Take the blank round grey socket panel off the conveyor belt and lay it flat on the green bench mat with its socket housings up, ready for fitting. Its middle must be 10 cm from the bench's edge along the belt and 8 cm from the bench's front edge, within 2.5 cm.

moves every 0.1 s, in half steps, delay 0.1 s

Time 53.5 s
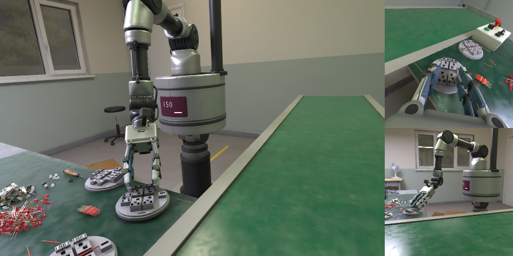C514 R465559369511555417401500487046e463444439

hold
R500502500
R500504500
R500508500
R500506500
R500506500
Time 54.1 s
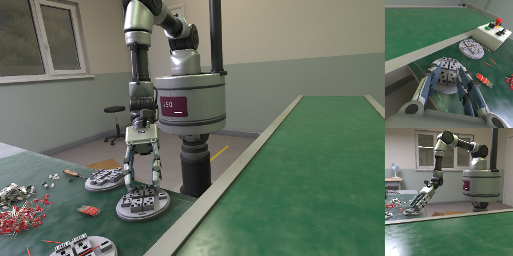C514 R465560369511555417401500487046e463445439

R500500500
hold
hold
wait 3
R500500500500500500520
hold
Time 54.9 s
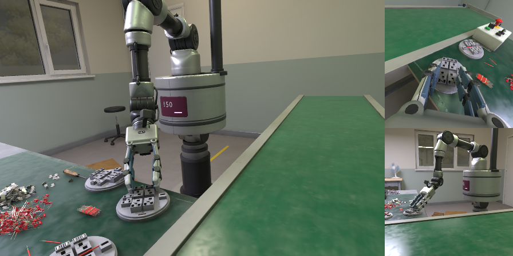C514 R465560369511555417401500487046e463445439

hold
hold
hold
hold
R500492500500500500515
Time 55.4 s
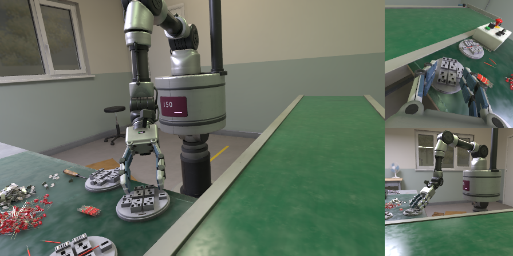C514 R465560369511555417401500487067e463445439

R499478504
R499460510500500500533
R497440519
R496424523500500500539
R496420526
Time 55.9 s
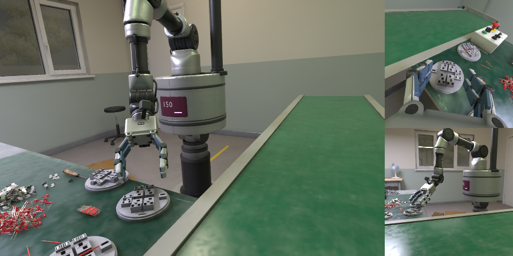C514 R464549372511555417401500487097e463433443

R497426527
R497438524
R498458520
R499480510
hold
